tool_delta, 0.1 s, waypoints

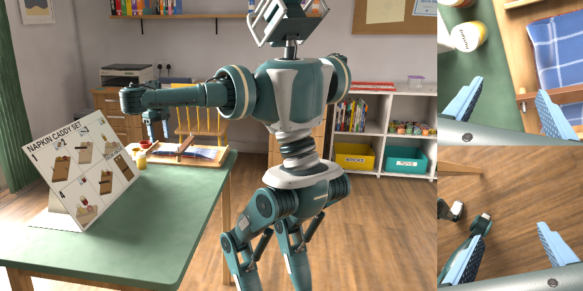R 246 459 1684, 0 100 0, 40 0 92, 70. L -253 487 1410, 9 99 -8, 62 1 79, 70. Base. Camera 611, 0 35 94, 100 1 0

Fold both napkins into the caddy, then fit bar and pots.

R500499500500501500500 L512469502496504459503 B500500500
